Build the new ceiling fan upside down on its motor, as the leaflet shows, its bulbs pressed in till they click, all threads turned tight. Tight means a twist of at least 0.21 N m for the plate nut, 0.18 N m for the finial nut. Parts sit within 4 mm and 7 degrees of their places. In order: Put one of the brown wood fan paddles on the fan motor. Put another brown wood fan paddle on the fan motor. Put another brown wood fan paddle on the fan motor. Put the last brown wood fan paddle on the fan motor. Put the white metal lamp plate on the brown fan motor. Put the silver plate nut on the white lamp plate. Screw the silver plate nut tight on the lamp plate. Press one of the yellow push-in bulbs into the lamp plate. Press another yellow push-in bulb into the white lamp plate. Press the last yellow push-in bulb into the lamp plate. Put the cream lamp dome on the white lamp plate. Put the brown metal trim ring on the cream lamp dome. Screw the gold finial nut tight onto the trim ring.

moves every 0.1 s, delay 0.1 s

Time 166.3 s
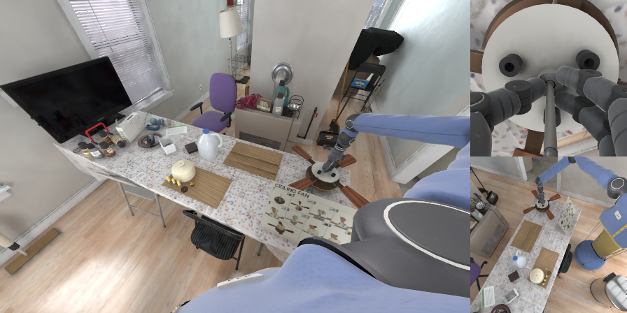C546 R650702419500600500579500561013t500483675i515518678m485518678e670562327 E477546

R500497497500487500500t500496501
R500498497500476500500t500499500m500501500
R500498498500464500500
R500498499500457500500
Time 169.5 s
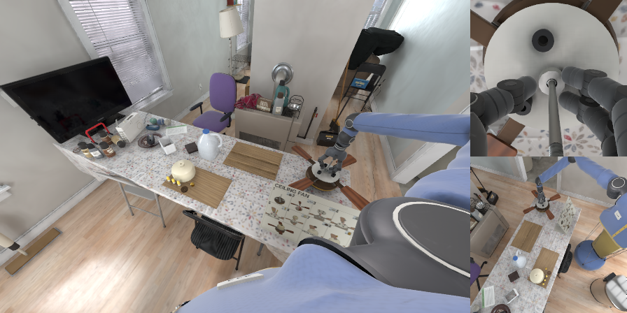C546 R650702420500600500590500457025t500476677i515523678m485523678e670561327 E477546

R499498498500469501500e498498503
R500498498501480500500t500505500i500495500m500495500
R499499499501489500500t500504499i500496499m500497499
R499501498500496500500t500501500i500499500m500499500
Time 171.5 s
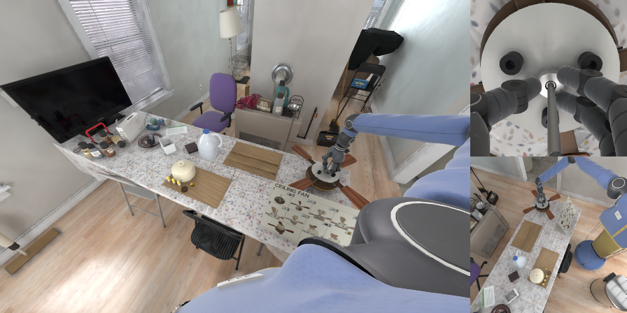C546 R651703420500600500510500400015t500481676i515518677m485519677e670561329 E477546

R499504499500548499500
R499504499500548499500
R499504499500548499500
R499504498501548500500
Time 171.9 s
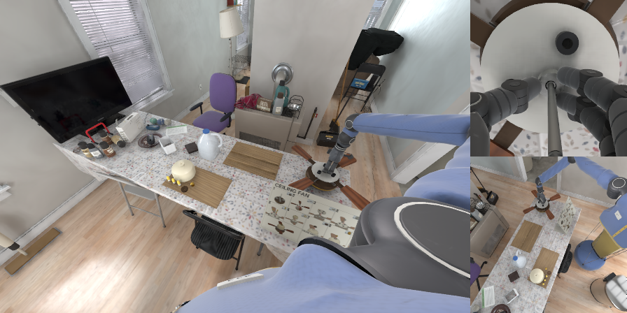C546 R651703420500600499442500418015t500481676i515518677m485519677e670561329 E477546

R499504498501548500500
R499504499500548499500
R499504499500548499500
R498504499500547500500
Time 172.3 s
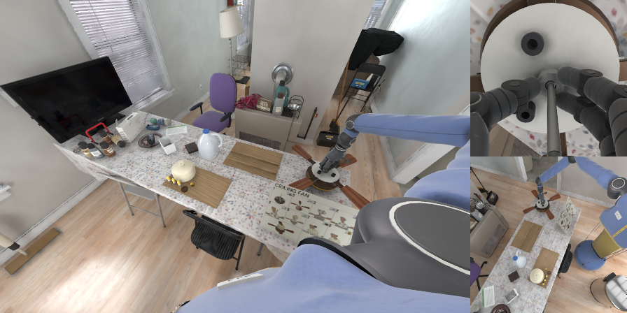C546 R651703420500600500403500477015t500481676i515518677m485519677e670561328 E477546

R499504498500547500500
R499504498500548499500
R499504498500548499500e497501505
R498504499500548499500
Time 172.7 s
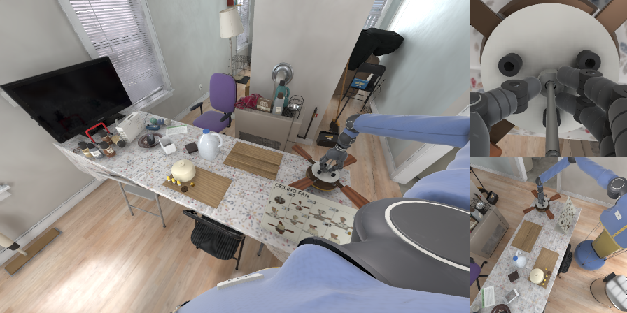C546 R651703420500600500411500546015t500480676i515518677m485518677e671562328 E477546

R498504499500548500500
R499504498500548500500
R499504498500548499500
R498504498500547499500
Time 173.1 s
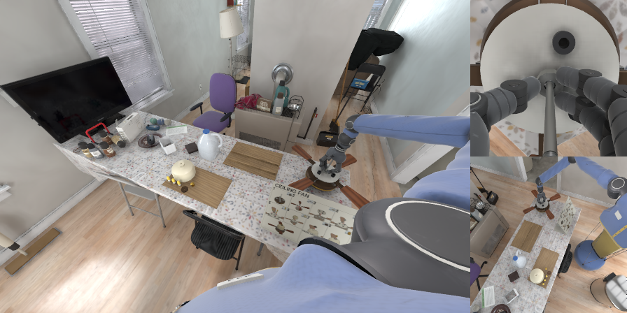C546 R651703419500600500463500593015t500480676i515517677m485518677e671562328 E477546

R498504498500544500500
R499504498500534500500
R499504498500522500500
R499504498500511500500
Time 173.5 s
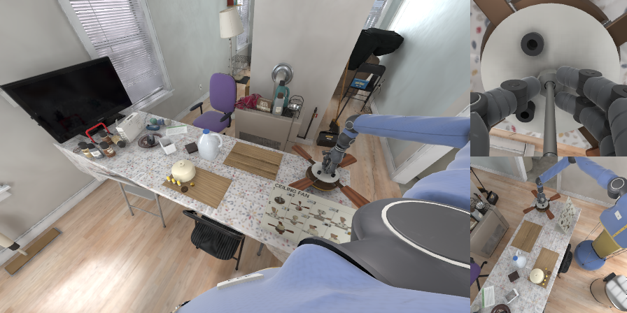C546 R651703419500600500524500597015t500480676i515517677m485518677e671562327 E477546

hold
hold
R499500498500500500500t500503499i500499500m500499500
R499497498t500501500i500499500
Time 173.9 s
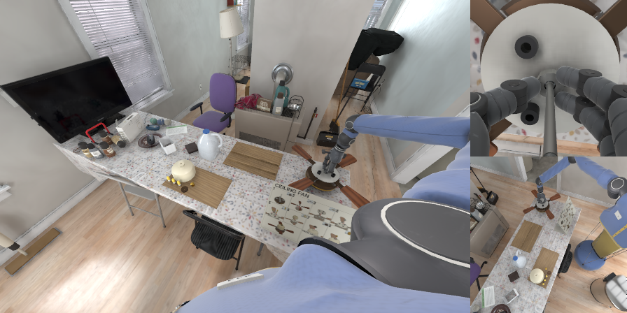C546 R651703419500600500532500595015t500480676i515517677m485518677e671562327 E477546

R499496498500499500500t500499500i500501500m500501500
R499495498500498500500t500498500i500502500m500502500
R499496498500493500500t500498500
R499497498500486500500t500498500i500503500
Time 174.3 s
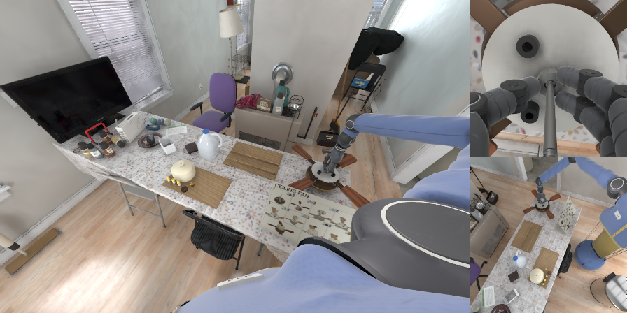C546 R650702419500600500531500595017t500479676i515518677m485519677e671562326 E477546

R500498498500476500500i500503500m500502500
R500498499500467500500t500499501i500503501m500502501
R501498499500460500500t500499501
R500498499500458500500
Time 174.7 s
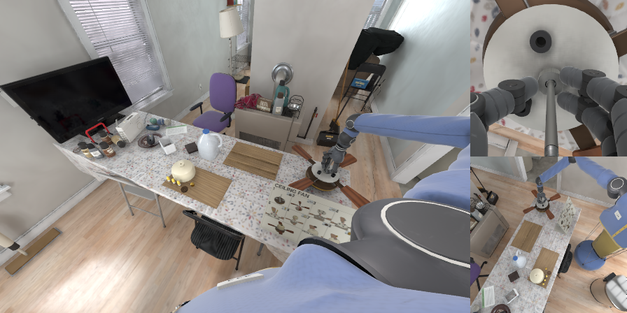C546 R650702419500600500496500600022t500477676i515521677m485521677e671562326 E477546

R500498499500459500500
R500498499500463500500
R500498499501472501500e498499506
R500499499501481501500t500504500i500496500m500496500
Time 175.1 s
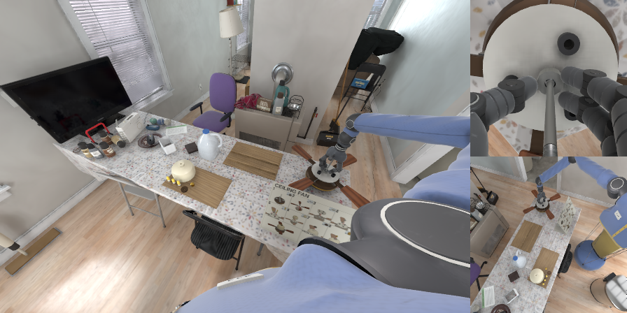C546 R651702419500600500439501580024t500476677i515522678m485522678e671562326 E477546

R500500499500488500500t500505498i500496499m500497499
R499502499500495500500t500503500i500497500m500497500
R499502499500499500500t500505498i500496499m500496499
R500501499t500504499i500497499m500497499
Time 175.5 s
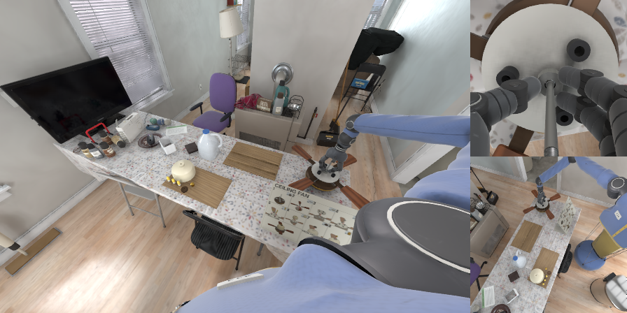C546 R651703419500600500425500566017t500480676i515519678m485519678e670561327 E477546

R499502499
R499504499500502500500
R499504499500509500500
R499504499500517500500
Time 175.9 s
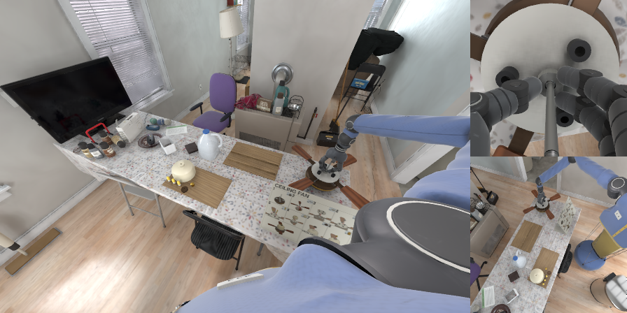C546 R651704419500600500425500567015t500481676i515518677m485518677e670562327 E477546

R499504499500529499500
R499504498500540499500
R498504498501544500500
R498504498501544500500
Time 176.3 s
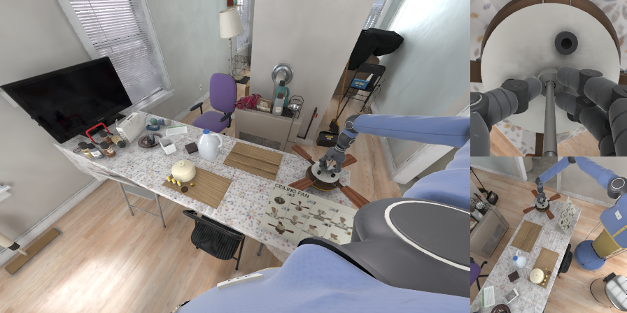C546 R651704419500600499458501591015t500481676i515518677m485519677e670562328 E477546

R499504498500535500500
R499504499500523500500
R499504499500512500500
hold
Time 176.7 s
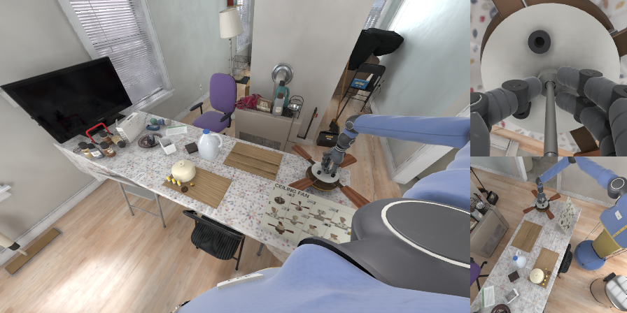C546 R651704419500600500507500600015t500481675i515517677m485519677e671562327 E477546

R499504498
hold
Ri500499500
R499500498t500501500i500499500m500499500
R499497498t500499500i500501500m500501500
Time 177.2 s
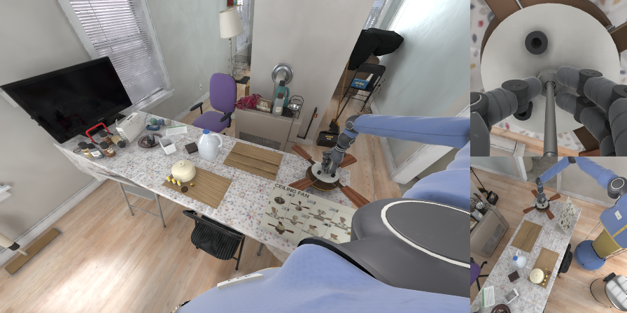C546 R651704419500600500510500599015t500481676i515517677m485519677e671562327 E477546

R499496498t500498500i500502500m500502500
R499495498500500500500t500496500i500504500m500504500
Rm500503500
Rt500497500i500503500
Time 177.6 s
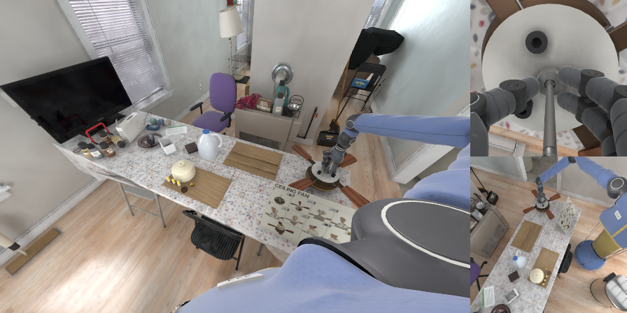C546 R650703419500600500510500599021t500478676i515520677m485522677e671562326 E477546

R499502498t500497501i500503501m500502501
R499506499
R500507499i500502501
R500506499t500504500i500497500m500496500
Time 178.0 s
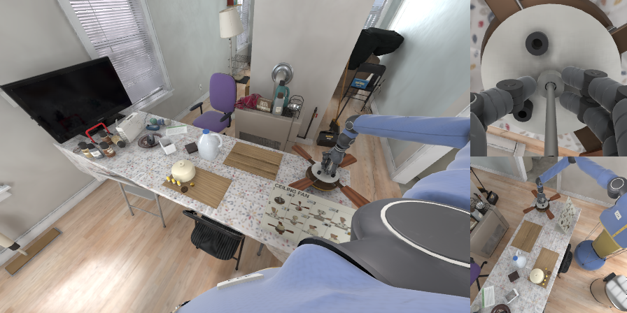C546 R650704419500600500510500599026t500475677i515523678m485524678e670562327 E477546

R499503499t500505500i500495500m500495500
Rt500501500m500501500
R498501499500500500500t500507497i500496498m500496498
R498501499500501500500t500520491i500486494m500486494
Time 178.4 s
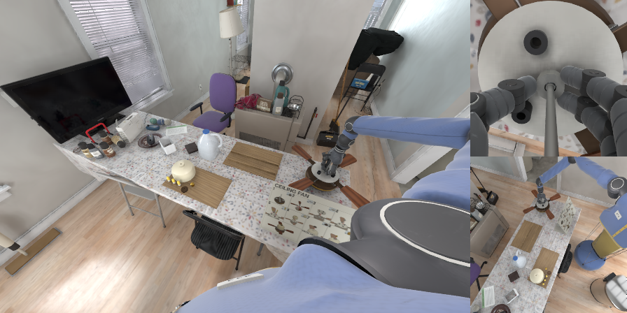C546 R651706419500600500511500599023t500476677i515522678m485521678e670563327 E477546

R498501498t500531484i500477490m500477490
R498500499499501500500t500533483i500475490m500475490
R498500499499506500500m500475490
R498499499500512500500
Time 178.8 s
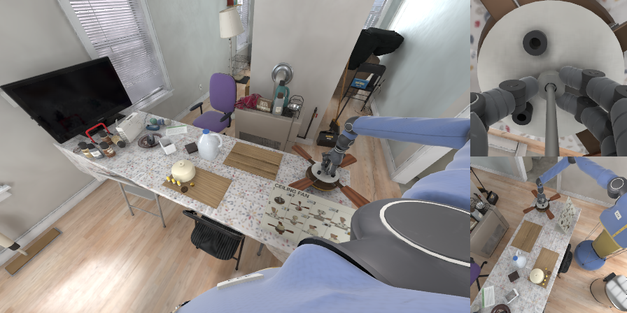C546 R651706419500600500513500599019t500478675i515520677m485519677e670563327 E477546

R498499499500515500500i500476490
R498499499500516500500
R497499499500516500500
R497499499500515500500
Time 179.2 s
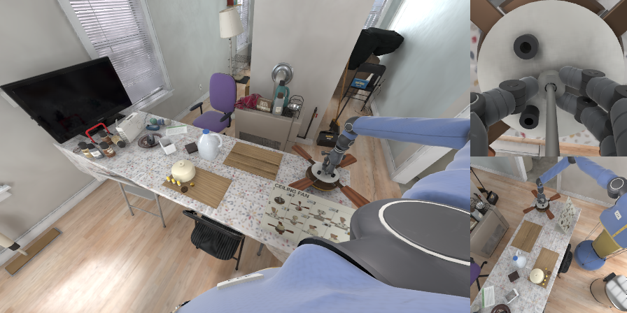C546 R650706419500600500535500594019t500479675i515520677m485519677e670563327 E477546

R498499500500510500500
hold
hold
R498499500499501500500t500525489i500482493m500481493
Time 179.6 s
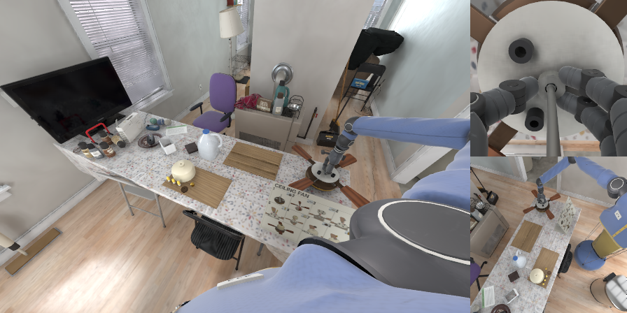C546 R650706419500600501544499590019t500479675i515520677m485520677e670563327 E477546

R498499500499500500500t500509497i500494498m500493498
R498499499500496501500t500499500i500501500m500501500
R499499499500491501500t500498500i500502500m500502500
R499500499499484500500
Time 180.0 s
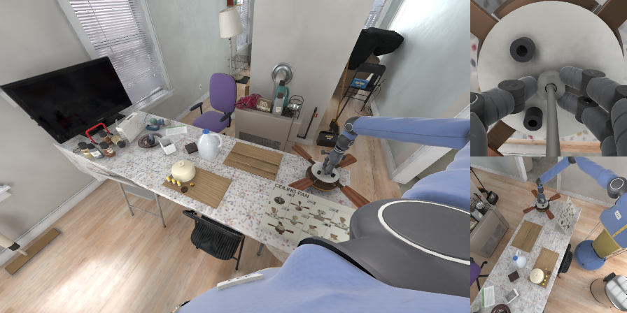C546 R650706419500600501539499592022t500477676i515521677m485521677e670563327 E477546

R499499499499479500500
R499499499500482500500m500499500
R499499499500488500500t500504499i500498500m500498500
R498499498500493500500t500517494i500487496m500490497
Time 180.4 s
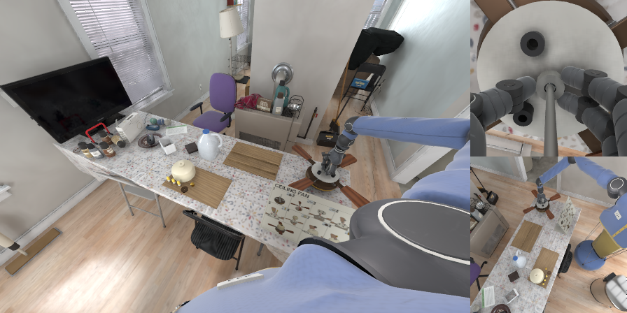C546 R651706419500600500515500599024t500475676i515523677m485521677e670563327 E477546

Rt500529487i500477491m500481492
R498500499t500531484i500474489m500477490
R498499499499501500500t500531484i500473489m500476490
Rt500531485
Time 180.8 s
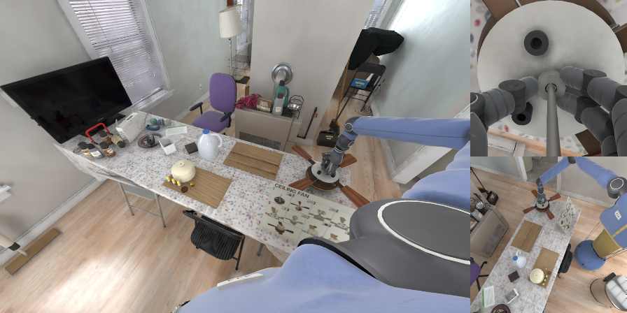C546 R651706419500600500511500599019t500479675i515521677m485519676e670563327 E477546

R498499500500501500500t500530485
R498499499500506500500
R498499499499512500500
R498499499499515500500e496501506
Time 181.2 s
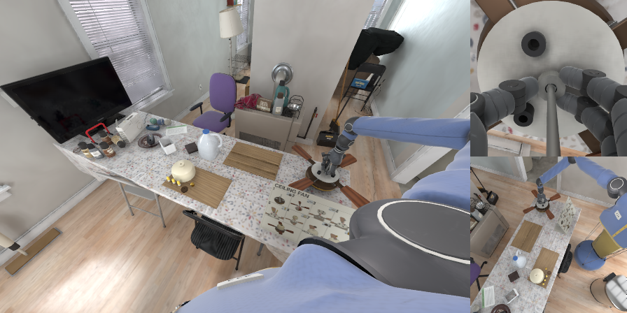C546 R650706419500600500518500598019t500479675i515520677m485520677e670563327 E477546

R498499499500516500500
R499499499500516500500
R499499499500515500500i500477490
R499499499500510500500
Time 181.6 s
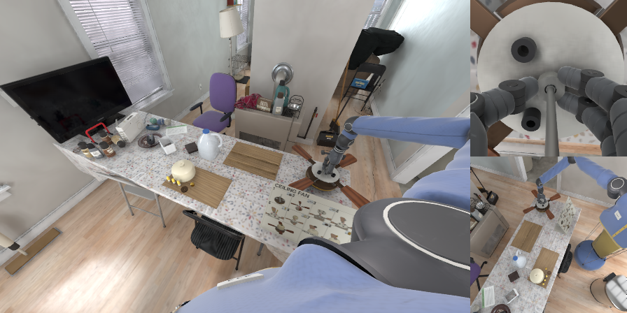C546 R650706419500600500539500592019t500478675i515519677m485521677e670562327 E477546

hold
hold
R499499499500496501500t500524490i500483494m500480493
R499498499500491501500t500508497i500494498m500493498
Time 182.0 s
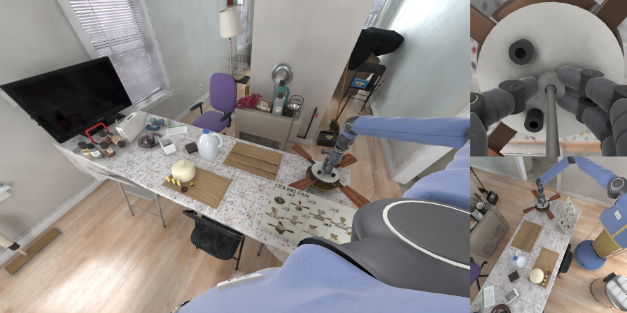C546 R650706419500600500542499591019t500478675i515519677m485521677e670562327 E477546

R499497499499492500500t500499500i500501500m500501500
R499495499499494500500t500499500m500501500
R499490499m500501500
R499484498
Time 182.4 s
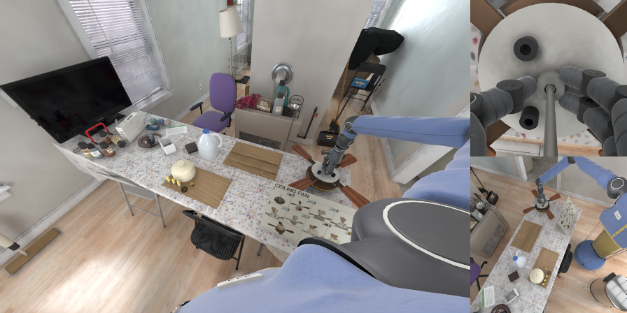C546 R650705419500600500531500595024t500476676i515521677m485523677e670562327 E477546

R499475498501499500500
R496469498501498500500t500498501i500502501m500501501
R484474500504491498500t500499501i500503501
R471486502508483496500t500499501
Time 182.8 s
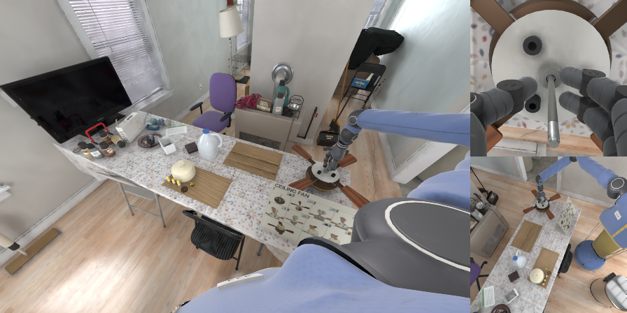C546 R648694419500600502528498596024t500476676i515521677m485524678e672559324 E477546

R461495502511478494500
R456500502512476493500
R454501501512475492500
R455501501512474491500
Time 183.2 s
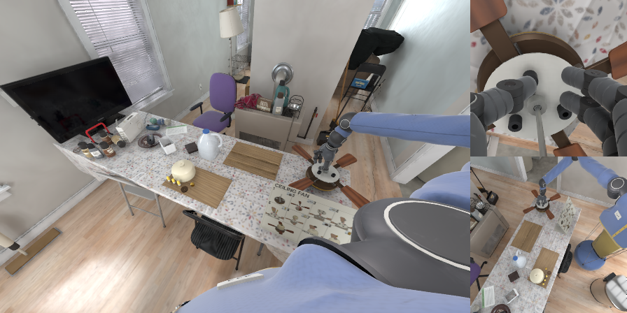C546 R632693421507598519494482598026t500475677i515523678m485524678e674558321 E477546

R455502501511475490500
R454502502510475489500
R453502502508474489500
R453502501506474489500
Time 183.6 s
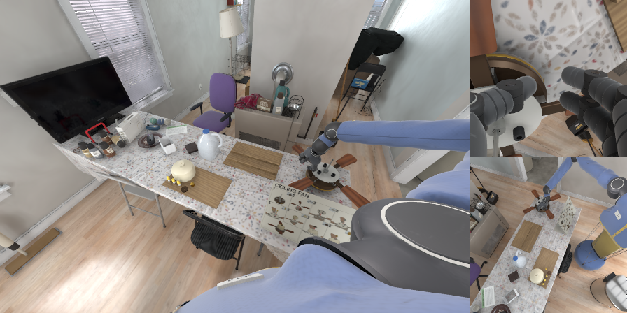C546 R612694423511592537454472584026t500475677i515523678m485524678e672560324 E477546

R451502501504473489500e487510520
R450502501503473489500e485510522
R449502502502473489500e484512523
R450503500501473489500e482513523
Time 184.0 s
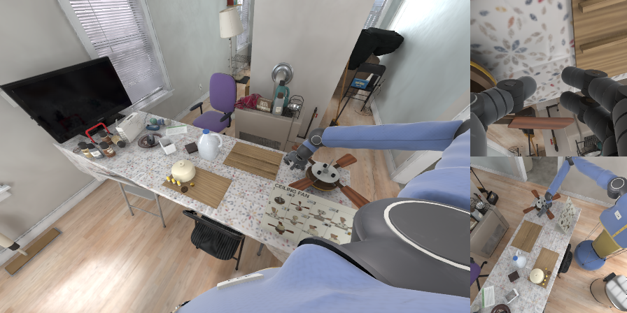C546 R591696424510588547420479556026t500475677i515523678m485524678e667565332 E477546

R449501501501473489500
R450502500501473489500
R450503499501473489500
R450502499501473489500
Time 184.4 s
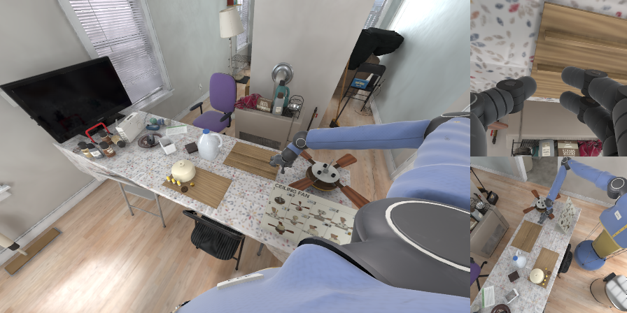C546 R569697424505586551402494519026t500475677i515523678m485524678e659571343 E477546

R449502498500473489500
R449502498500474489500e475510525
R449502497500473489500e473508525
R449501497501473489500e473507524
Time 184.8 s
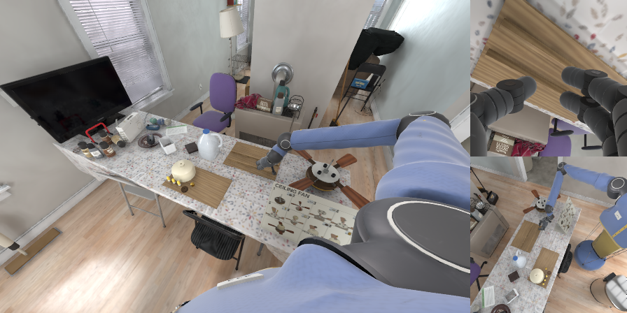C546 R546699424498585552403512478026t500475677i515523678m485524678e648576353 E477546

R450502496501473490500e474508521
R450501496501473490500e472507521
R450502495502473489500e469507522
R450502494503473489500e467505522
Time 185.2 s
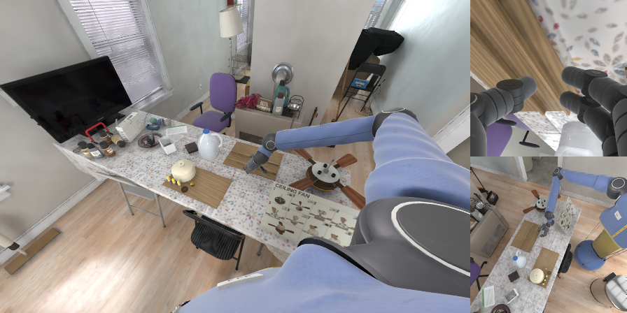C546 R524700423491586551424527441026t500475677i515523678m485524678e635580364 E477546

R450502493502473489500e468505521
R449501493502473490500e466504520
R450502492503473490500
R450501492504473490500
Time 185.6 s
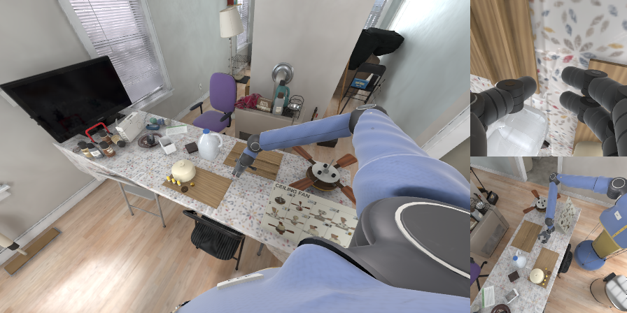C546 R503702420485586549459540418026t500475677i515523678m485524678e620581374 E477546

R450502491504474489500
R450502491504474489500e459500519
R450501490505473489500e458496518
R451501490505473489500
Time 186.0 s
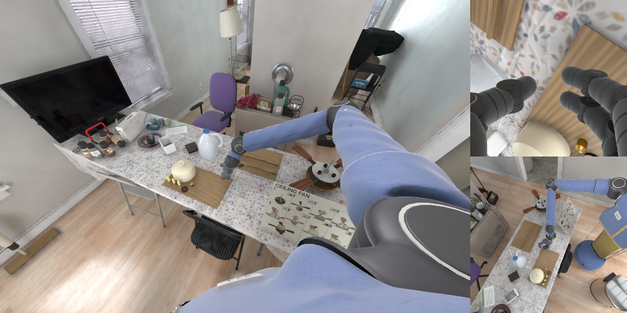C546 R481703417480586548502549413026t500475677i515523678m485524678e602583382 E477546

R451501489505474489500
R451502488505474489500
R450502487506474488500e448495513
R451502488507475487500e443493512
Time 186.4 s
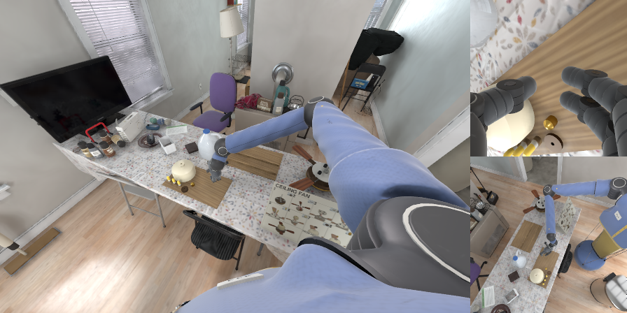C546 R459705412476586545544551426026t500475677i515523678m485524678e581582389 E477546

R451501488508476486500e440494509
R453502488509476485500e437493506
R454502487509477484500e432494502
R455502486509479483500e428495498
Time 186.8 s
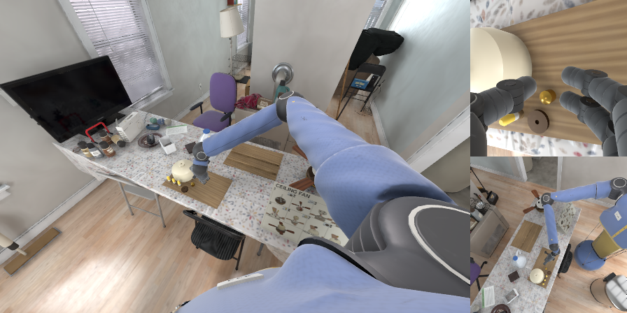C546 R439707408478585548578545456026t500475677i515523678m485524678e554578392 E477546

R455502486510480482500e422495493
R456502487510480481500
R456503486510481481500
R457503487509482481500
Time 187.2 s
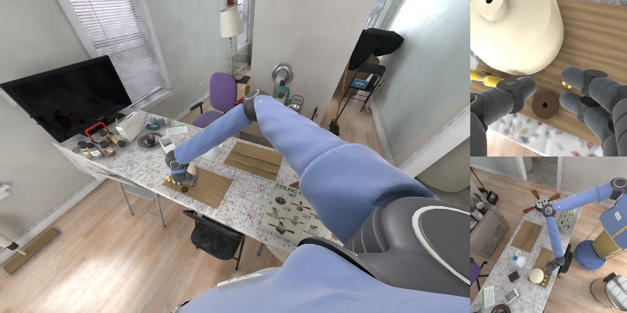C546 R420708403485583554596525489026t500475677i515523678m485524678e522576390 E477546

R463505488508484483500
R470507491506487486500
R483510494503493491500
R495510497
